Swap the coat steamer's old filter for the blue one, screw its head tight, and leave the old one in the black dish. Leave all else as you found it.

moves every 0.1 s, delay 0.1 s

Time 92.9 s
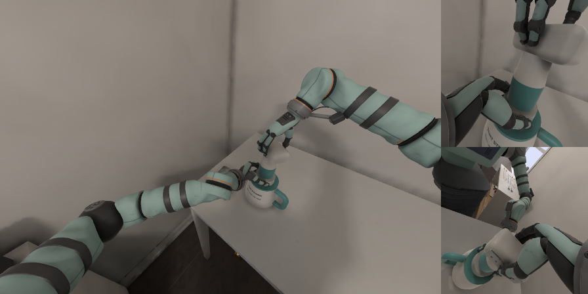C538 R540571337501600501402501483052t512507604i518570606m503571605e600543286 L538601336587550500500500400060t513493605i520421607m506421605e429588290 E500526

R498500496500553501500
R497500497500550501500
R497500498500539501500
R497500499500528501500e503501497
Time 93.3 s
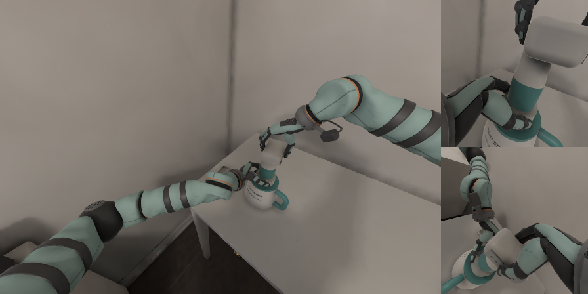C538 R540572336501600500417501555052t512507604i518571606m503571605e611545277 L538601336587550500500500400060t513494605i520421607m505421605e429588291 E500526

R496500499500522500500e494529508
R497500499500522499500e483557517
R499500500500524500500e476560517
R499500499500522501500e476545513 Li498518501
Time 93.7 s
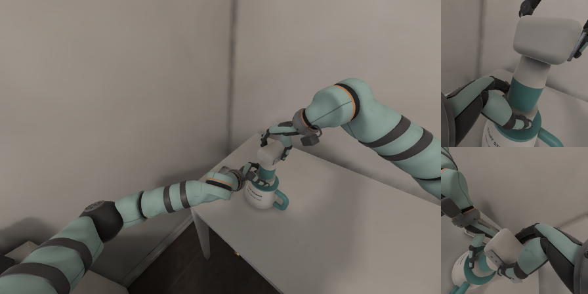C538 R539572336501600500441501581052t512507604i518571606m503571605e609556280 L538601336587550500500500400060t514494605i520421607m505422605e429588291 E500526

R498500499500513501500
R499500499
hold
hold
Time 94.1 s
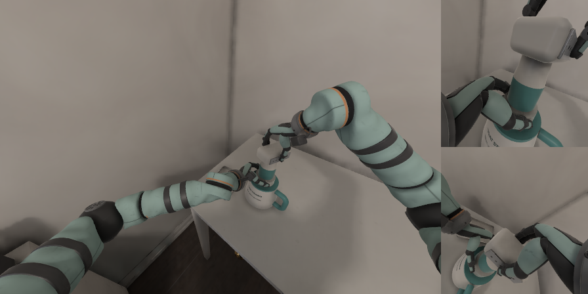C538 R539572335500600500455500589052t512507604i518571606m503571605e604567283 L538601336587550500500500400060t513494605i520422607m505422605e429588291 E500526

R499499500t503533493i500480497m501489498
R499497500t501508500i500495500m500497500
R500492499t500499500i500501500m500501500
R500485499501499499500t500499500i500501500m499501500
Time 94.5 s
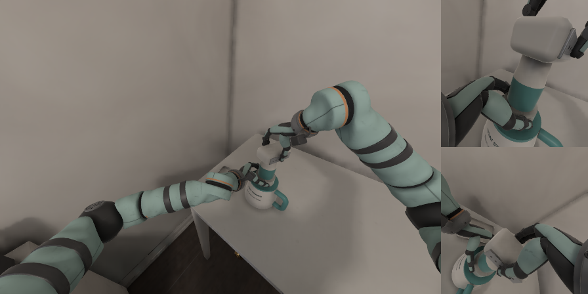C538 R539572335500600499455500589054t513505604i518571606m503572606e604567283 L538601336587550500500500400060t513494605i520422607m505422605e429588290 E500526

R500479499501492500500t500499500i500502500m500502500
R500481499500483500500t500499500i500502500m500502500
R500489499500472500500t500494499i500507500m500506500
R500496499500463500500t500490500i500511500m500511500e495504503
